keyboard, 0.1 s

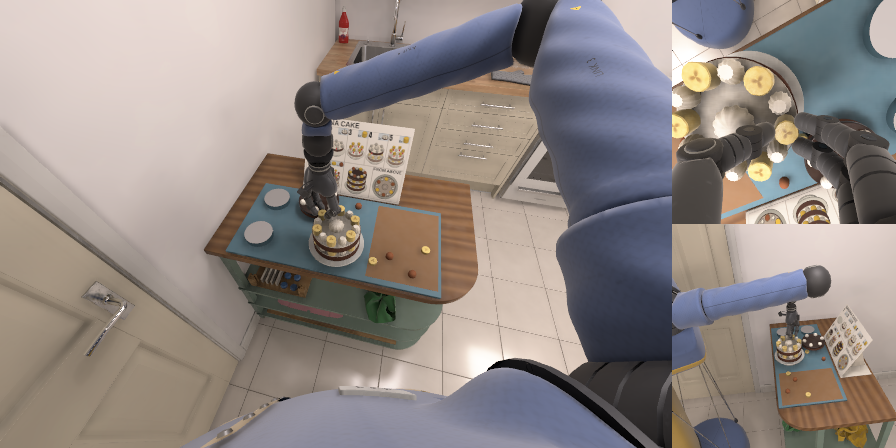R -44 644 567, 0 100 0, -72 0 69, 19, tips 0 -21 176, 15 20 177, -15 20 178. Base. Head -8 51. Camera 1635, 0 78 62, 100 0 0

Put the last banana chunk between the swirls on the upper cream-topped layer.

> f1 x15
